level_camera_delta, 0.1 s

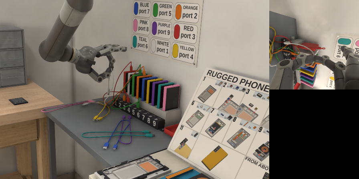R -86 293 1284, 78 36 52, 29 -93 20, 0, tips 0 -11 158, 30 94 176, 0 7 160, -30 94 176. Base. Camera 473, 1 29 96, 100 -4 0

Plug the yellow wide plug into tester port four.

R499494501500500500501t500509495i500501500m500486492r500500500 B500500500
